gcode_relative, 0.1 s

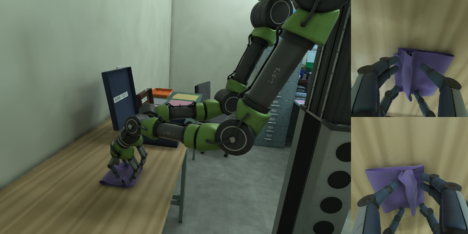R 590 -37 858, -4 8 -100, -100 -1 4, 43, tips 0 -31 145, 12 29 146, -12 29 146. L 590 56 858, -3 -8 -100, 100 1 -3, 43, tips 0 30 145, 12 -29 146, -12 -29 147. Base. Camera 291 768 1356, 14 -94 -31, -99 -16 5

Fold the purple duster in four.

T1 G91 G1 X0.9 Y-0.2 Z1.0 A0.0 B0.0 C0.0 S42.4
T2 G91 G1 X1.0 Y-0.2 Z1.1 A0.0 B0.0 C0.0 S42.0
